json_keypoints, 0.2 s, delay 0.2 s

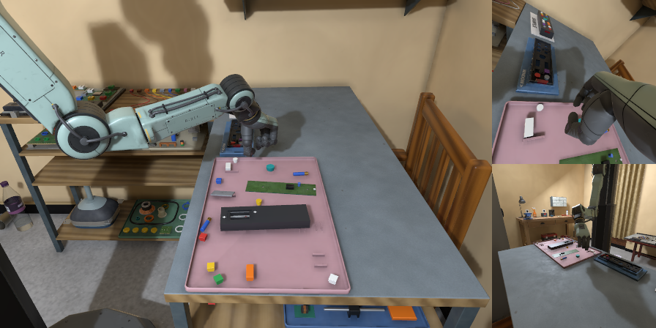R 642 206 853, -3 3 -100, 74 68 0, 6, tips 22 38 129, 24 74 131, 8 52 90, -14 48 80. Camera 433 -659 1359, 17 84 -52, 98 -22 -3
{"arm": {"points": [644.9, 203.0, 973.1, 632.3, 197.7, 853.2, 651.3, 215.2, 853.2], "thumb": [22.1, 38.4, 128.9], "index": [23.6, 74.5, 130.7], "middle": [7.8, 52.1, 89.5], "ring": [-13.8, 48.3, 80.0]}}

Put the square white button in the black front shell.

{"arm": {"points": [652.0, 84.1, 972.3, 639.3, 83.0, 852.3, 663.5, 91.5, 852.4], "thumb": [22.1, 38.1, 128.2], "index": [23.3, 74.5, 131.0], "middle": [8.2, 52.1, 89.5], "ring": [-13.8, 48.3, 79.6]}}
